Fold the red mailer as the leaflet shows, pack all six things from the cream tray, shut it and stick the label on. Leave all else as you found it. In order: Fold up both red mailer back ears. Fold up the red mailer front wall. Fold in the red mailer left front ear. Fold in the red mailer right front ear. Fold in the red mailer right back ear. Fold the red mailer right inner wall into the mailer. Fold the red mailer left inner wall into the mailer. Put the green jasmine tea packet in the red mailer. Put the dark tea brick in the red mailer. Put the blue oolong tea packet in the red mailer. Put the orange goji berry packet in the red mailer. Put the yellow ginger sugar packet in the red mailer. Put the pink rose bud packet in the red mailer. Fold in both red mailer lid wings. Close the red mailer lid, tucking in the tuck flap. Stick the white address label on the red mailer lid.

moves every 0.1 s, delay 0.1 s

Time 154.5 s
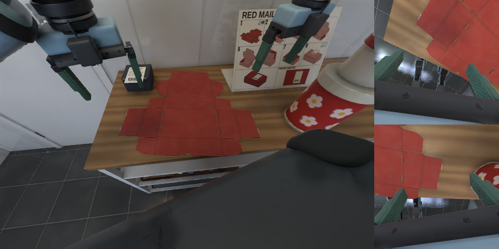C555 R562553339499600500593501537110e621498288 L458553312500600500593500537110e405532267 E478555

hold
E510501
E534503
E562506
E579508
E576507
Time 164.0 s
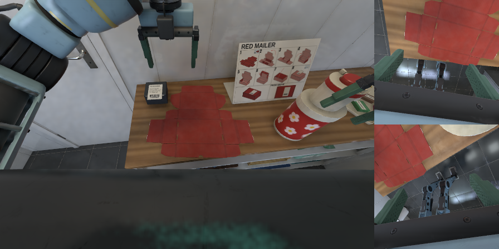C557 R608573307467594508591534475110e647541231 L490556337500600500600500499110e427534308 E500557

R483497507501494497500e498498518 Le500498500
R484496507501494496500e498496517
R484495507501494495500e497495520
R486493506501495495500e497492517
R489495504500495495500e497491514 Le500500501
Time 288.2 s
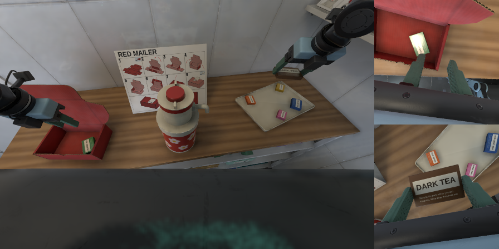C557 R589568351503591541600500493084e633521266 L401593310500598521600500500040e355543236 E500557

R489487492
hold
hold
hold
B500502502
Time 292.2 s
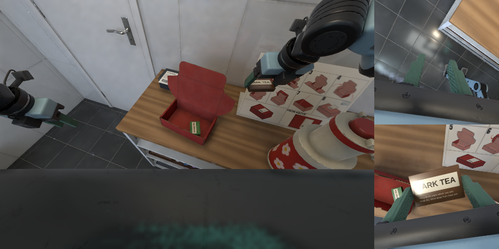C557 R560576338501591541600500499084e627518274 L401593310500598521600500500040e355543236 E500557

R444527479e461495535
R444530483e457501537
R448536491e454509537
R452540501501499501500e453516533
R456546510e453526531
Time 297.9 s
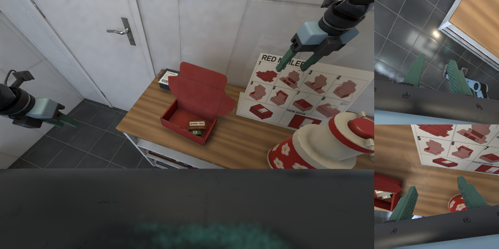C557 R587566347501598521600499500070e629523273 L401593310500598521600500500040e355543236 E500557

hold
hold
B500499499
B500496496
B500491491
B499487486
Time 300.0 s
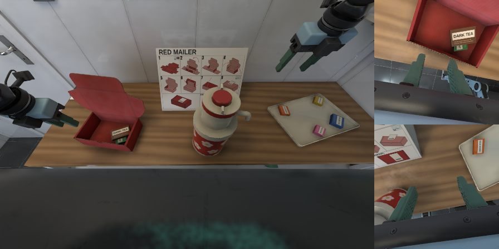C557 R587566347500598521600500500070e629523273 L401593310500598521600500500040e355543236 E500557

B498471470
B499474473
B499478477
B499482481
B499486485
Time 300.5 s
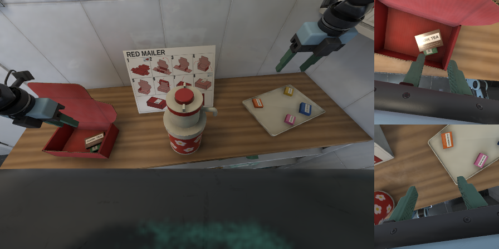C557 R587566347500598521600500500070e628523274 L401593310500598521600500500040e354543235 E500557

B500490489
B500494494
hold
hold
hold
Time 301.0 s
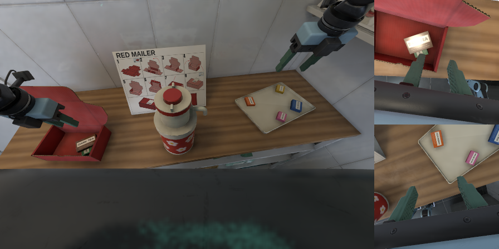C557 R587566347500598521600500500070e629523273 L401593310500598521600500500040e355543236 E500557

hold
hold
R519515506503504499503
R536530511506508498500
R545539512507510499500
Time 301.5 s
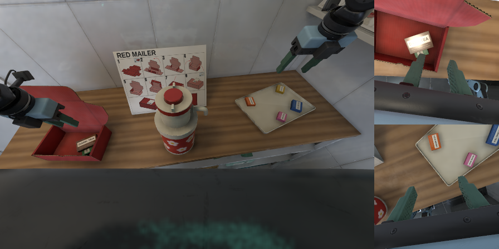C557 R593570349503597523600498496073e631524272 L401593310501598521600500500040e355543236 E500557

R545537513508510499500
R544536513508510498500e511515486
R544536513508510498500e509512487
R544536512508510498500
R544536512508509498500
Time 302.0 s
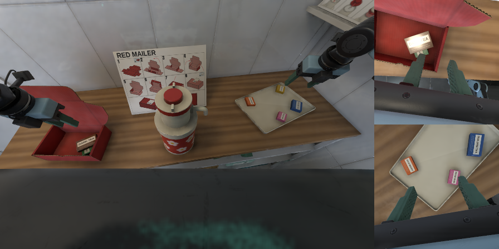C557 R619592357512592536597497475073e637535264 L401593310501598521600500500040e355543236 E500557

R544536513508510498500
R543535513508510498500
R544535513508510498500
R544536512508510497500
R544536512508510497500e495513509
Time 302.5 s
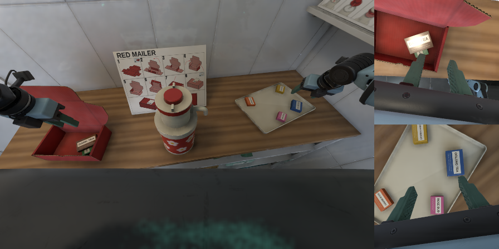C557 R643612363524586545590498457073e638544264 L401593310500598521600500500040e355543236 E500557

R541534512508509498500e493511512
R525520508e495508509
R508507503502502500500e499506501
Re500501500
hold
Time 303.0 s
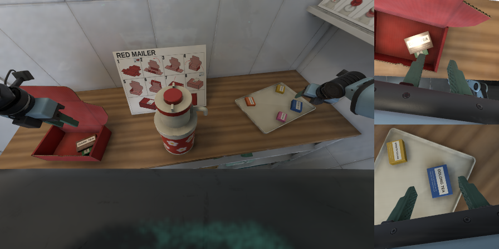C557 R654621366529582549586500449073e636547267 L401593310500598521600500500040e355543236 E500557

hold
hold
hold
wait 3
R505514508500499500500
R510528514500498500500
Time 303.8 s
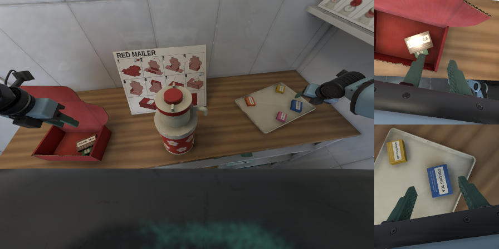C557 R655621367529582549586500449073e635549269 L401593310500598521600500500040e355543236 E500557

R509532512
R505526507
R502522503
R501520501
R500513500
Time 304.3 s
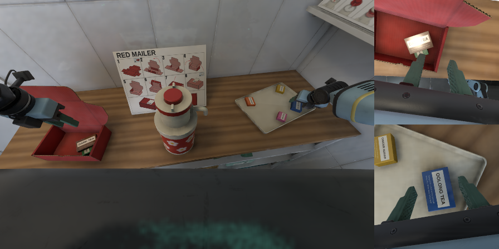C557 R658635371528582550587500450073e629556276 L401593310500598521600500500040e355543236 E500557

R499505500500499500500
R500500500
R501499500500500500470
R500500500
hold
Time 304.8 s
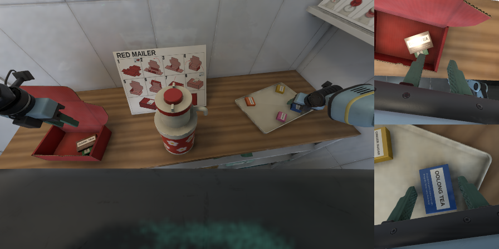C557 R658638371528582550587500451066e628558276 L401593310500598521600500500040e355543236 E500557

hold
hold
hold
R500480500500500500493
R499460500e512476490
R496447499e514471485
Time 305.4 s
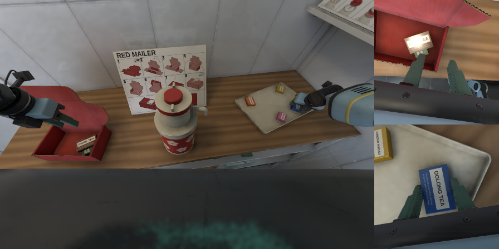C557 R658635371528582550587500451049e629556275 L401593310500598521600500500040e355543236 E500557

R489447496500499500500e514474483
R474453493500496500500e513476482
R460461490500492500500e512481481
R451466488500491500504
R447467487500490500500
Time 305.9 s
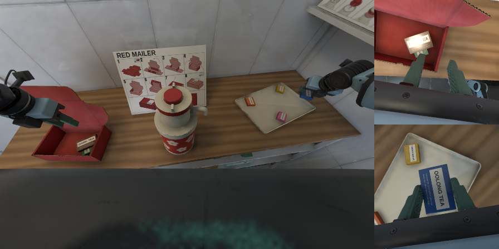C557 R647610368525582552590500456048e637543266 L401593310500598521600500500040e355543236 E500557

R444467487500490500500
R444467487499490500500
R445467487499491500500
R445467487500491501500e498487502
R444466486500490501500e496485505
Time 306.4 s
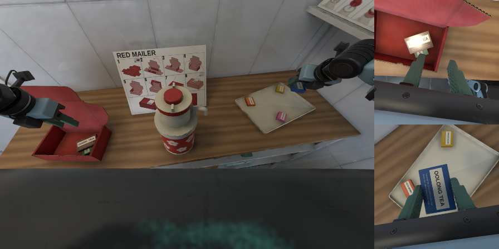C557 R618592361516582555596499473048e639538261 L401593310500598521600500500040e355543236 E500557

R445466486499490500500e495486507
R444466486500490500500e493486510
R444467487500490500500e490484514
R444467487499490500500e487483518
R448469487499491500500e485482517
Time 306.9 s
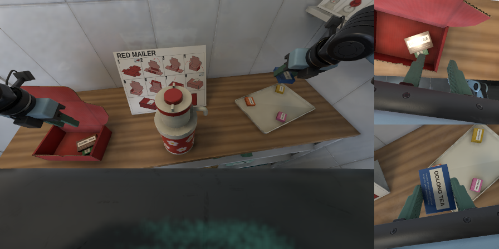C557 R588574354506581558600500491048e636531265 L401594310500598521600500500040e355543236 E500557

R467480491e491487510
hold
R500500501500499501500
R501501501
hold
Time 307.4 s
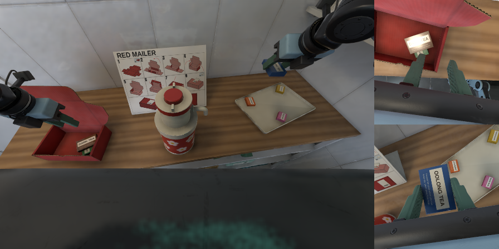C557 R574565350500582557600500499048e632525269 L401593310500598521600500500040e355543236 E500557

hold
B500503503
B500506507
B500511511
B500515516
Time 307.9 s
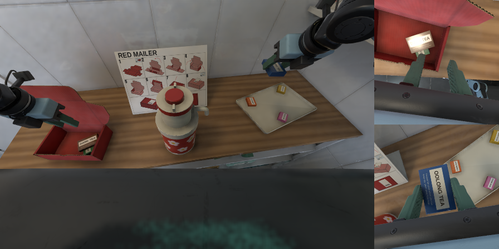C557 R574565350500582557600500500048e632525269 L401593310500598521600500500040e355543236 E500557

B500519520
B500523525
B500527528
B500530532
B500532534
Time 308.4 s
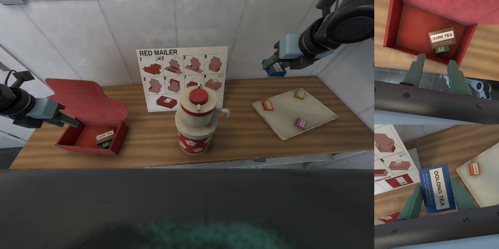C557 R574565350500582557600500500048e632525269 L401593310500598521600500500040e355543236 E500557

B500534536
B500536538
B500537540
B500538541
B500538541
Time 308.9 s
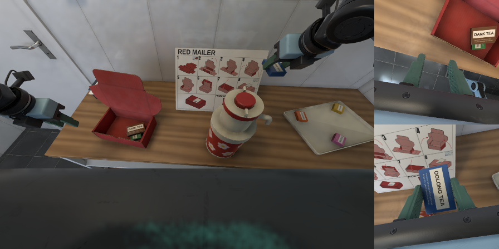C557 R574565350500582557600500499048e629525271 L401593310500598521600500500040e353543234 E500557

B499538540
B499537540
B500536538
B500533536
B500531533
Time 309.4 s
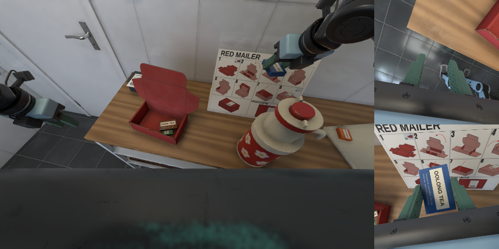C557 R574565350500582557600500499048e633525269 L401594310501598521600500500040e355543236 E500557

B500528531
B500525527
B500521523
B500518518
B500514514
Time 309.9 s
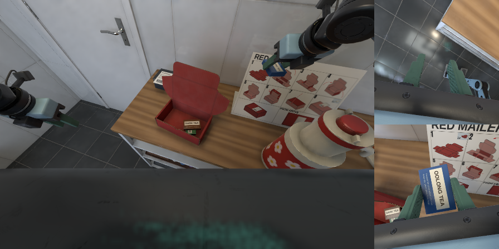C557 R574565350500582557600500499048e633525269 L401594310501598521600499500040e355543236 E500557

B500509510
B501504505
hold
hold
hold
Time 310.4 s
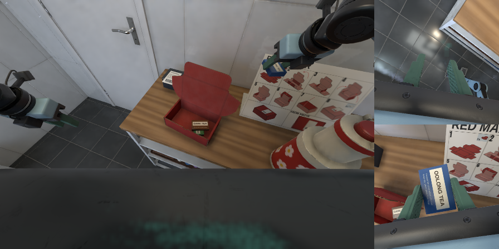C557 R574565350500582557600500499048e632525269 L401593310501598521600500500040e355543236 E500557

hold
hold
hold
hold
R483516485500505500500
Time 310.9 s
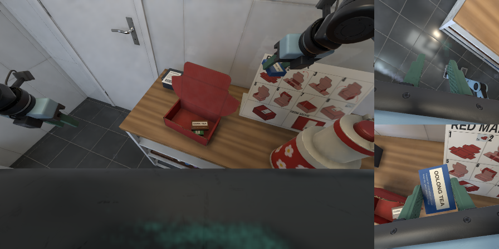C557 R574565350500582557600500499048e632525269 L401593310500598521600500500040e355543236 E500557

R466531470500510500500
R458538464500512500500
R457537466500512500500e472500534
R457538472500512500500e461501541
R456539480500512500500e453508545
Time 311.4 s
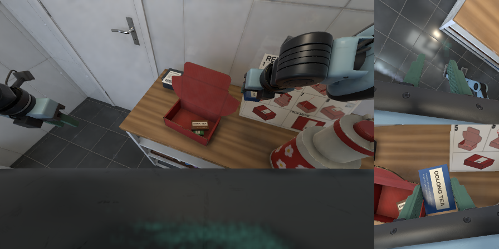C557 R556582335511582556598500481048e624526280 L401593310500598521600500500040e355543236 E500557

R454540490500512501500e444517545
R452539499500512501500e438521541
R450540506500512501500e435524535
R451540510501512500500e436528527
R456542510501510500500e441531519
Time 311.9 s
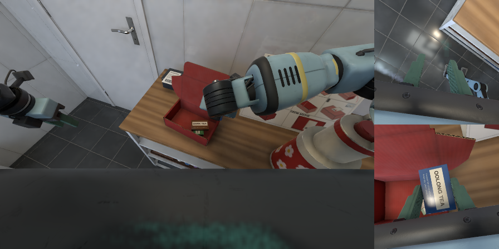C557 R530603333524582552591500459048e594535302 L401593310500598521600500500040e355543236 E500557

R463544508500508501500e452532511
R479545504500505501500e470531504
R492544502e485528500
R500535501e494521499
R501521500e498512499
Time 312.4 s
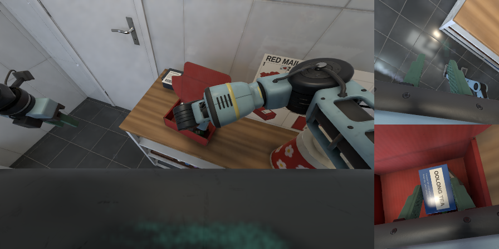C557 R517627336530582549586500449048e572551308 L401593310500598521600500500040e355543236 E500557

R501510500
R500505500500500500515
R501502501500500500513
hold
hold
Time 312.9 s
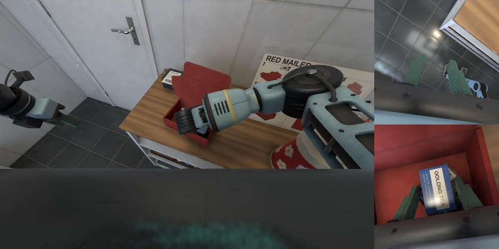C557 R517631336529582549586500449061e571555308 L401593310500598521600500500040e355543236 E500557

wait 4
R501499499
hold
hold
hold
R501483500489500506500
R502466500479500512500
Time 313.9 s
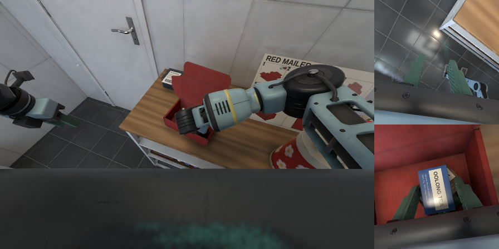C557 R517631336529582549586500449061e572555308 L401593310500598521600500500040e355543236 E500557

R504455500477499514500
R508455497479498511500e532477494
R517451496487494506500e533473491
R526447495495491503500e534471488
R531446494498489501500e537471484
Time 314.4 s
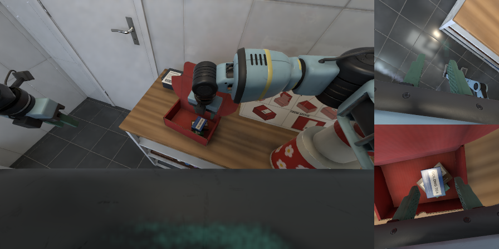C557 R522608335510598520588500453061e589543305 L401593310501598521600500500040e355543236 E500557

R534447494499489500500
R536450497500489499500
R538456502500489499503
R541462508499489499500
R543469514499489499506
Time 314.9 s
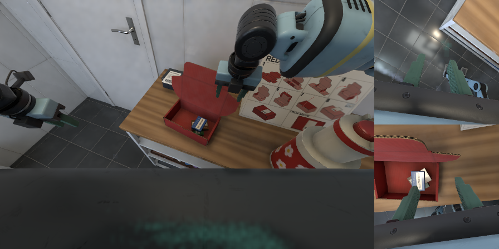C557 R540581333505598521596501473064e609530295 L401594310501598521600500500040e355543236 E500557

R546477520499489500500e526494478
R549481524500489500500
R550483525500489499500
R547485524500490499500
R529491515500493499500
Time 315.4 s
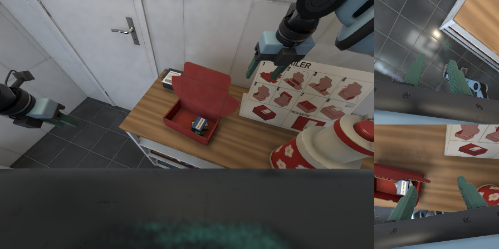C557 R568567345501598521600500495070e623529282 L401593310500598521600500500040e355543236 E500557

R510497505
R500500501
hold
hold
B500498498
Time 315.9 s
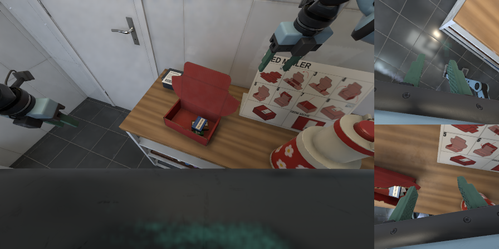C557 R573566347500598521600500500070e624529281 L401593310500598521600500500040e355543236 E500557

B500494493
B499489488
B499485484
B499481480
B499477476
